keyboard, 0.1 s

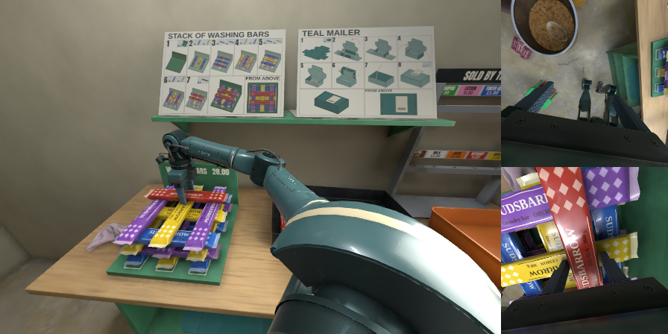R -234 365 510, -1 100 1, 9 -1 100, 59. L -454 146 -53, 0 100 0, 57 0 82, 110. Base. Head -55 26. Camera 507, 0 44 90, 100 0 0

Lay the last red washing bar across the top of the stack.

R> d1 r8
